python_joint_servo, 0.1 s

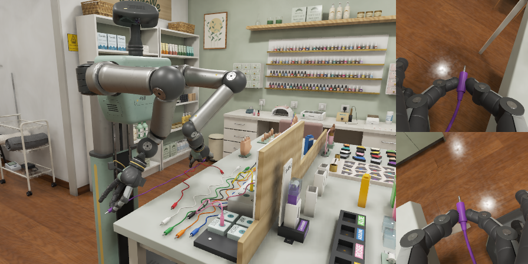R joints 94 6 -144 137 -75 -6 60, 223 -307 856, -12 -62 -77, -92 37 -15, 5, tips 0 -12 144, 23 77 145, 0 11 146, -23 78 145. L joints 93 0 -146 128 -75 5 62, 225 304 851, -19 71 -67, 89 42 19, 5, tips 0 12 144, 23 -78 145, 0 -10 146, -23 -78 145. Torso joints 765. Base. Camera 915 -890 1323, -51 83 -23, 85 53 1
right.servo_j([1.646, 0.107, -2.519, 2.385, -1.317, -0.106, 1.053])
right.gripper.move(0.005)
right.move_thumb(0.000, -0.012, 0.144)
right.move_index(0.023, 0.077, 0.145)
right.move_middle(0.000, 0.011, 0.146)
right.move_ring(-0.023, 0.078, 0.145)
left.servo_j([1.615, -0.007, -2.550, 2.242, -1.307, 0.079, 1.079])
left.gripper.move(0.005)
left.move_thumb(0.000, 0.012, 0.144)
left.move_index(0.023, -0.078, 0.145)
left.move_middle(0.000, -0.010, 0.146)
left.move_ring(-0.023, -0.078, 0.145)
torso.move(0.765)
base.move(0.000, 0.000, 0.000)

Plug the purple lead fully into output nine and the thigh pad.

right.servo_j([1.566, 0.040, -2.519, 2.298, -1.320, -0.066, 1.100])
right.gripper.move(0.000)
right.move_thumb(0.000, 0.012, 0.131)
right.move_index(0.023, 0.078, 0.145)
right.move_middle(0.000, -0.025, 0.122)
left.servo_j([1.521, 0.056, -2.553, 2.221, -1.363, -0.022, 1.073])
left.gripper.move(0.000)
left.move_thumb(0.000, -0.010, 0.132)
left.move_middle(0.000, 0.025, 0.124)
left.move_ring(-0.023, -0.077, 0.145)
